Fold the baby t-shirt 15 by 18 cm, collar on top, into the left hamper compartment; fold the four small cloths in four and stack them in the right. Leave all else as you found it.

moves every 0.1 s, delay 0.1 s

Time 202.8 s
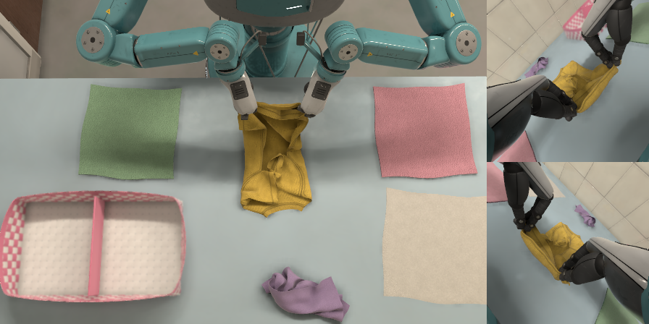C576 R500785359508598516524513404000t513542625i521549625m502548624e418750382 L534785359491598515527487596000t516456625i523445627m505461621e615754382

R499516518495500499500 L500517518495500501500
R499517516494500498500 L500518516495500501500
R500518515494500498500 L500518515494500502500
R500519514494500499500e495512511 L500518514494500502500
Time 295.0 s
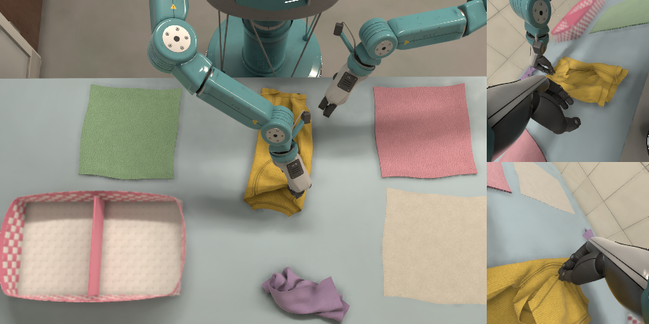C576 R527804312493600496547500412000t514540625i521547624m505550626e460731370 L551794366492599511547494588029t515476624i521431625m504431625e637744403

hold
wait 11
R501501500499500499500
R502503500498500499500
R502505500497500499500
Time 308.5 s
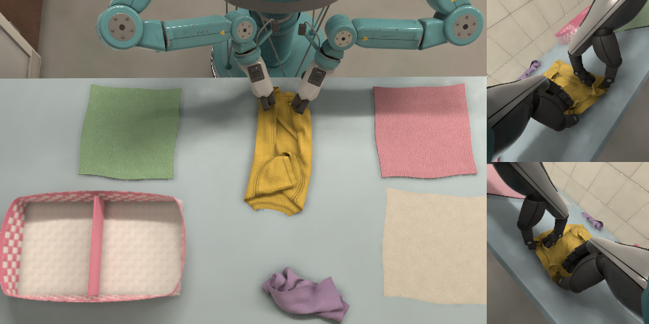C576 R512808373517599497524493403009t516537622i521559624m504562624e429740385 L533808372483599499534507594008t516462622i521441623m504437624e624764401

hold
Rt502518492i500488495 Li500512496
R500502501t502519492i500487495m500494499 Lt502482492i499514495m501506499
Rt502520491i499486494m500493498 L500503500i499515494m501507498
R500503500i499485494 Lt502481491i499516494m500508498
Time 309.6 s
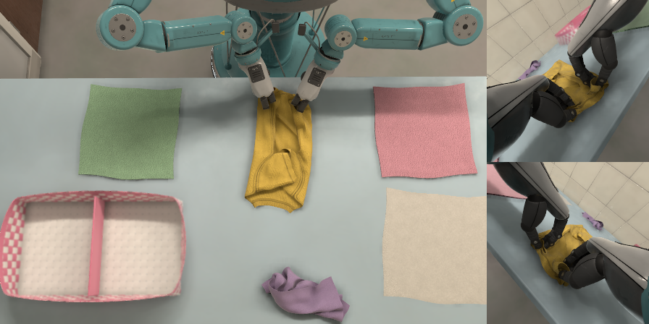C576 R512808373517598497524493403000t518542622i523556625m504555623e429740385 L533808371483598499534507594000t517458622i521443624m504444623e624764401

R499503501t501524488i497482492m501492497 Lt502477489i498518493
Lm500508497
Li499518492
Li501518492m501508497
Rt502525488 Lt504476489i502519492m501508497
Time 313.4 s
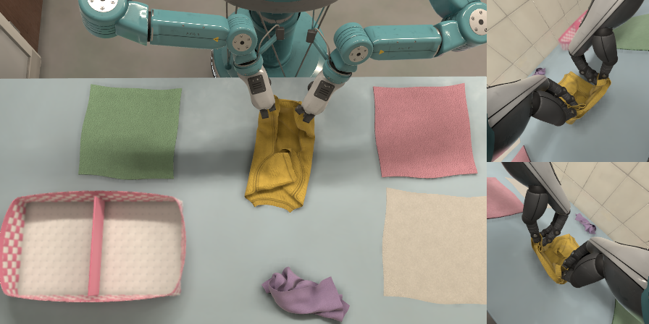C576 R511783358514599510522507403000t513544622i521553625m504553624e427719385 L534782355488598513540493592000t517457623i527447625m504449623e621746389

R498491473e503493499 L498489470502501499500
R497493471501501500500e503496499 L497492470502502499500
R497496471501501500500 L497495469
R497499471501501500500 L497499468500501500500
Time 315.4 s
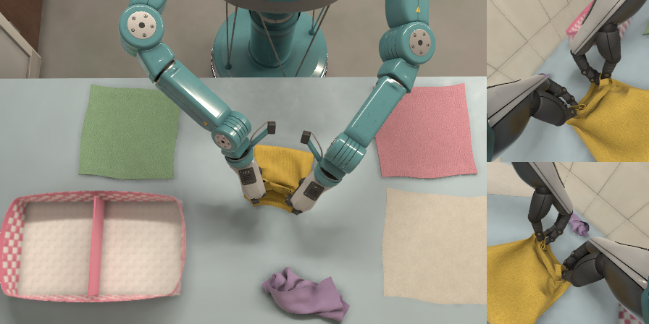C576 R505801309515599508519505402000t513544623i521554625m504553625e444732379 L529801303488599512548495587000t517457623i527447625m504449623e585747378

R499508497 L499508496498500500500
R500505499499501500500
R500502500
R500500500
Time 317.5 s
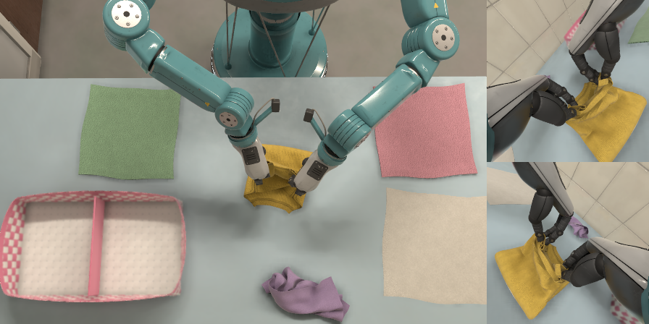C576 R508790320514598510519507402000t513544623i521554625m504553625e437724380 L531790314490598514548492587000t517457623i527447625m504449623e599744379

R500503499 L500503500502500500500
R500508495501500501500 L499508495
R499512491 L499512491
R499514490501500500500e508506498 L498514490500501499500
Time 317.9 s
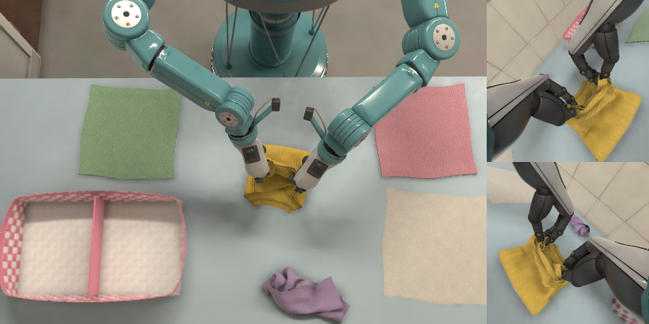C576 R507791321514598512519509402000t513544623i521554625m504553625e438725380 L531791315490598516548490587000t517457623i527447625m504449623e599745379

R499514490e508506498 L498514490
R499514490501500500500 L498514490501500499500
R499515491502500501500 L499515490502500499500
R499513491502500501500 L499513491502500499500
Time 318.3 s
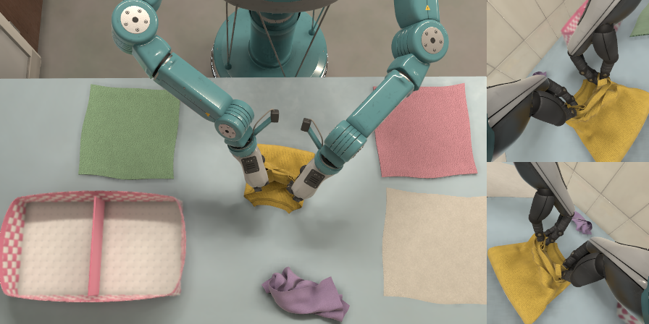C576 R507798316513598514519512403000t513544623i521554625m504553625e442729379 L530798310492598518548488587000t517457623i527447625m504449623e590746378

R499511493502500500500 L499511493502500499500
R499507495 L499507496
L499503498
R500501500
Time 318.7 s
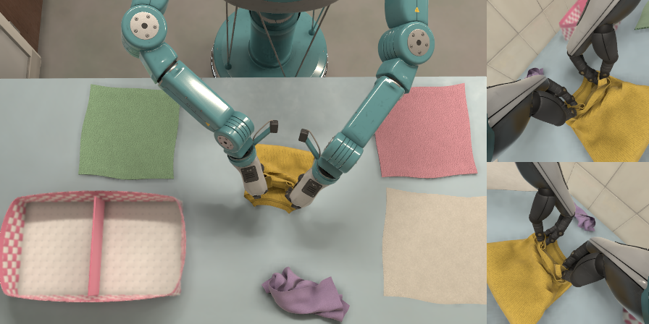C576 R506802314513598517519514403000t513544623i521554625m504553625e445731378 L529802308493598521549486586000t517457623i527447625m504449623e586746378

hold
hold
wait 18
L500500501
R501500502 L500500502 B501500500
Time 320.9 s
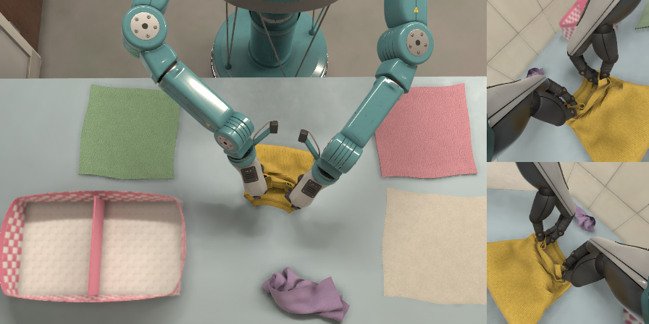C576 R506802314513598516519514403000t513544623i521554625m504553625e445731378 L529802308493598520548486586000t517457623i527447625m504449623e585746378

R501500504 L501500503 B503499500
R501500505 L502500505 B505499500
R501501506 L501501507 B507499500
R502501508 L502500508 B509498500
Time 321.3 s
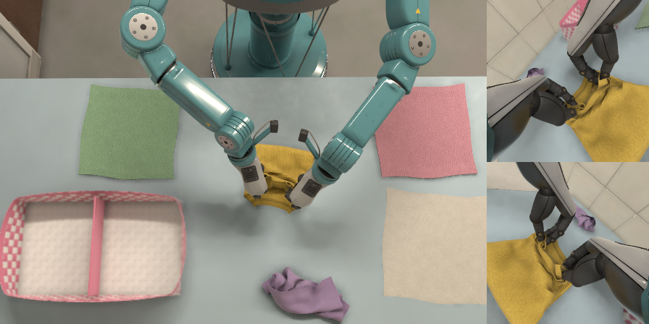C576 R506802314513598516519514403000t513544623i521554625m504553625e444731377 L529802308493598520548486586000t517457623i527447625m504449623e587747377

R502500510 L503500509 B510498500
R502500512501500500500 L502500511 B511498500
R503500513 L503501513 B512497500
R503500513 L503501514e516501503 B513497500
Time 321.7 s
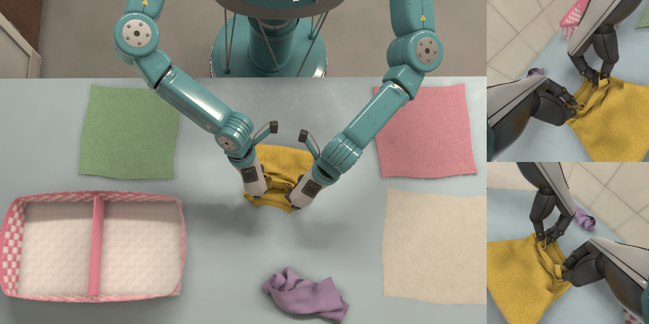C576 R507802314513598517519514403000t513544623i521554625m504553625e440731372 L529802308493598520548486586000t517457623i527447625m504449623e593749373

R502500514e495495501 L503500515 B514497500
R503500515e495494501 L504499515 B515497500
R504500516 L504500515 B515497500
R504501516 L503501515 B515497500
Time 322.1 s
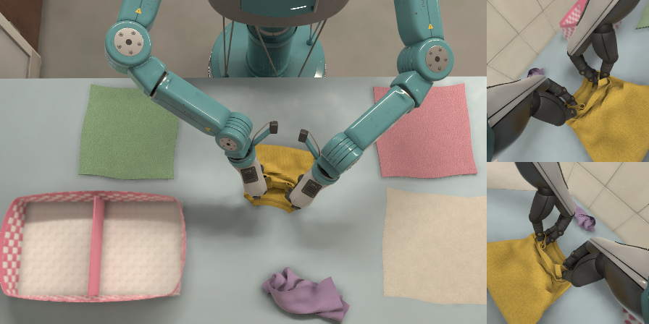C576 R506802313513598517519514403000t513544623i521554625m504553625e436729366 L529802308493598520548486586000t517457623i527447625m504449623e598749368

R504500516 L503500516 B515497500
R503500515 L503500516 B515497500
R503500515 L503500515 B515497500
R503500514 L503500514 B514497500
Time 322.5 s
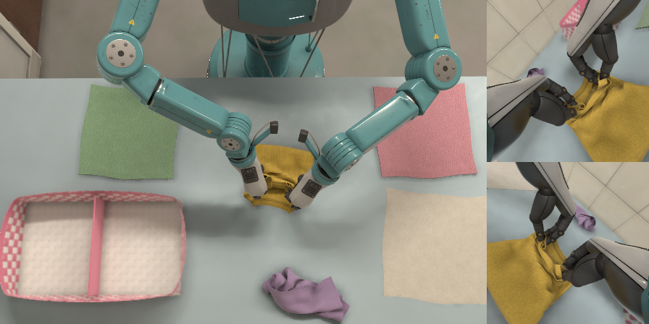C576 R506802313513598517519514403000t513544623i521554625m504553625e433729360 L529802307493598520548486586000t517457623i527447625m504449623e602751363

R503500513 L503500513 B513497500
R503500512 L503500512 B511497500
R502500511 L503500510 B510498500
R502500510 L502500509 B509498500
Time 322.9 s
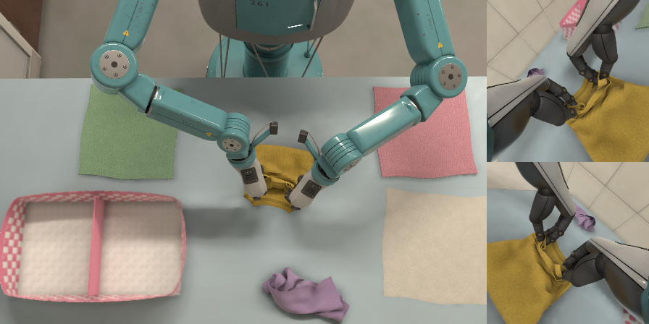C576 R506802313513598517519514403000t513544623i521554625m504553625e430729355 L529802307493598520548486586000t517457623i527447625m504449623e605751360

R502500508 L501500507 B508499500
R501500506 L501500506 B506499500
R501500504 L501500504 B504499500
R501500502 L501500503
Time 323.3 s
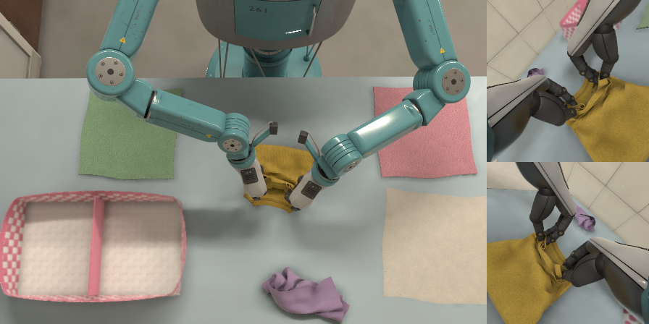C576 R506802313513598517519514403000t513544623i521554625m504553625e429729353 L529802307493598520548486586000t517457623i527447625m504449623e606752358

L500500501
hold
hold
hold
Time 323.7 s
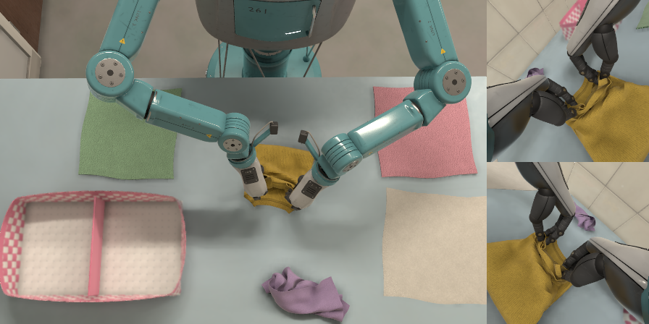C576 R506802313513598517519514403000t513544623i521554625m504553625e429729353 L529802307493598520548486586000t517457623i527447625m504449623e606752358

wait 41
R500495503501500500500 L501495503501500500500
R501488506502501499500 L501488506502499500500
R502480510502501498500 L502480510503499501500
R502476513503501498500 L503476513504499501500
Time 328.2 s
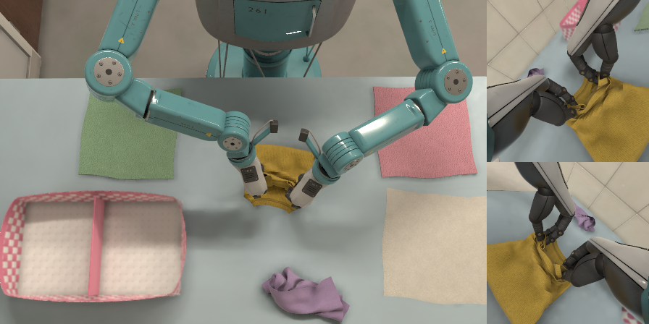C576 R507800314514597518519516403000t513545623i521554625m504553624e429728353 L529800308493597522548485586000t517457623i527447625m504449623e607751358

R502476515504501499500 L503475515504498500500
R503479517505501499500 L503478517504498500500
R503483519504502499500 L504483519504498500500
R503487521504502499500e497490501 L504487522504499500500
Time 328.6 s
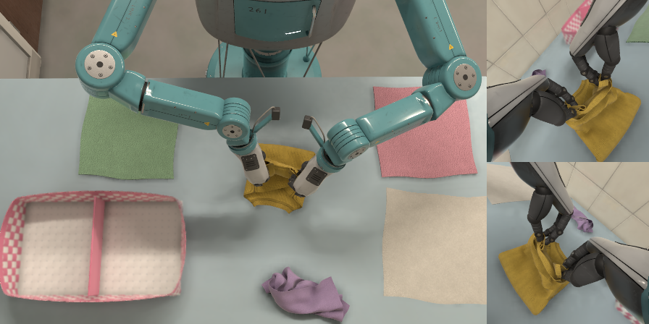C576 R508789322517596524517521404000t513545623i521554625m504553625e426723354 L531789316491596527546480587000t517457623i527447625m504449623e611747359

R504489525504501499500e498491501 L503488525504499500500
R504491528504501500500e499493501 L504489528504499499500
R504491527504501500500e501494500 L504491527504499499500
R504493525504501500500 L504493525504499499500
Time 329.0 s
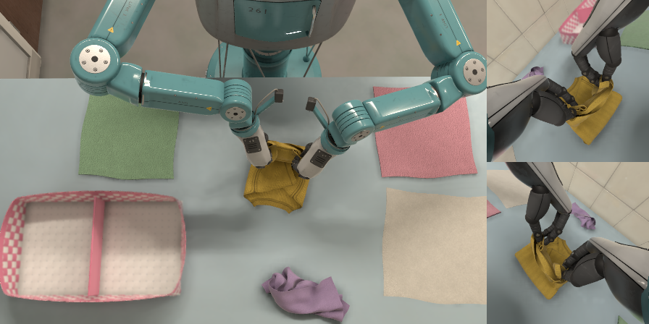C576 R510784333518594528515525404000t513544623i521554625m504553625e425719354 L533784327491594532544475586000t517457623i527447625m504449623e615745360

R503496519504502499500 L503495519505498499500
R502497511504502499500 L502497511505498499500
R500500501506502499500 L500500501505498499500
R499503491506502499500 L498503491506498500500
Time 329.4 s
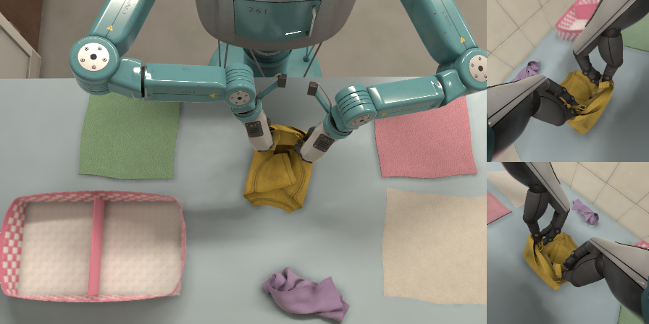C576 R511782340520592533513531406000t513544623i521554625m504553625e425719354 L534782334491592538541469586000t517457623i527447625m504449623e616745361

R497506483507503499500 L497506482507497500500
R496509478507503499500 L497508477507497499500
R496510475507504498500 L496510475507497499500
R496511475506504498500 L496512475507497500500e483499491
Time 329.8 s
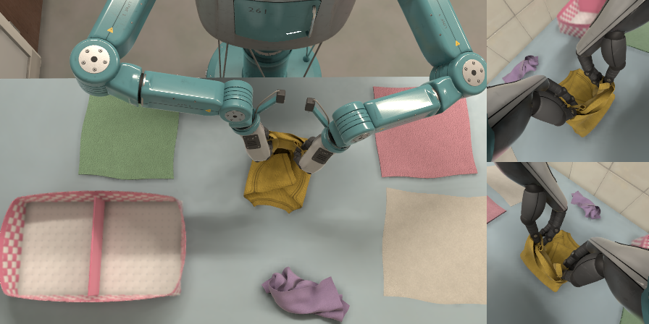C576 R510785333523588541510540409000t513545623i521554625m504553625e425723354 L533785327491588546537460584000t516457623i527447625m504449623e610745357

R496513476506504498500 L497513476506496500500
R496514478505504498500 L498514478505496500500
R496516479505504498500 L498517479505496500500
R497517479505504498500e508510498 L498518479505496500500
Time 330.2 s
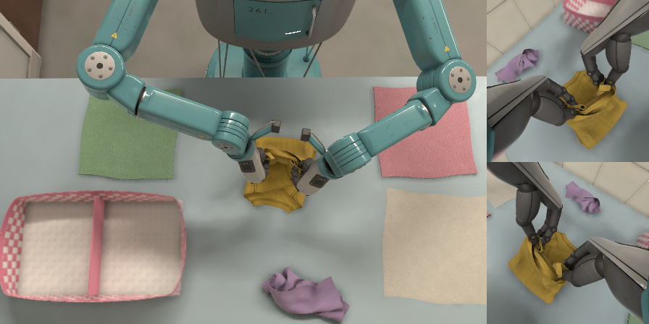C576 R508790324528584547506547412000t513545623i521554625m504553625e427726353 L531789318488584553534453582000t516457623i527447625m504449623e604746355

R498517481504503498500e509509497 L498518482504496500500
R497517484503503499500 L498517485503497500500
R498516487503502500500 L498516487503498500500
R498513489502502500500 L498514488502498500500
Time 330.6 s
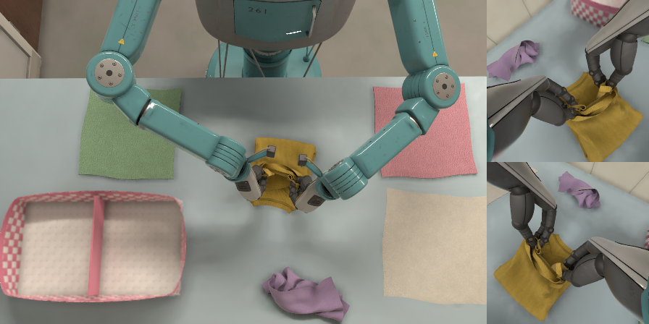C576 R507797316532580551503553415000t513545623i521554625m504553625e430731352 L530797311485580559529447580000t516457623i527447625m504449623e597748353

R498512491501501500500 L499513490501499499500
R499512493501501500500 L499512492501499499500
R499509495501501500500 L499509494
R499506496 L499506496
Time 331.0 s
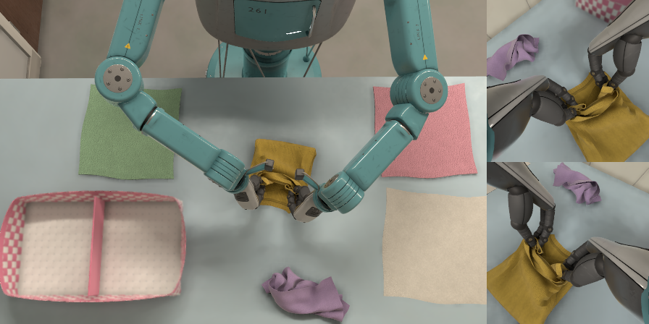C576 R506803312533578553502555417000t513544623i521554625m504553625e434735352 L530802306485578561528444578000t516457623i527447625m504449623e591749352

R500503498 L499503498
hold
hold
hold
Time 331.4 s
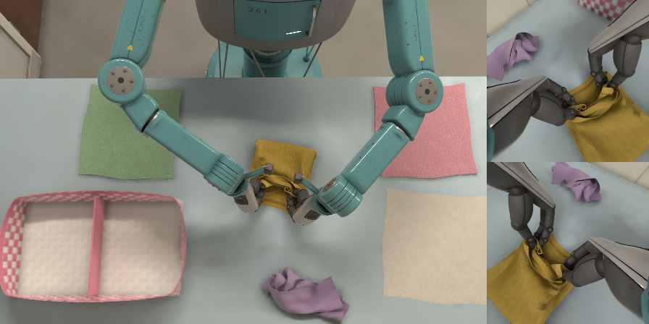C576 R506804311533578553502556417000t513544623i521554625m504553625e434736352 L529804305485578561527444578000t516457623i527447625m504449623e589749351

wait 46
R500499499t505524488 L500499499t502475487
R500498498t504514493i499489495m500497498 L500498498t501485493i494510495m500500499
R500497496501500500500t502495500i500504499m500508500 L499497496t499504500i495495500m500489502
R500496496t502481502i500515500m500513500 L499496495t499518502i496486501m500486502
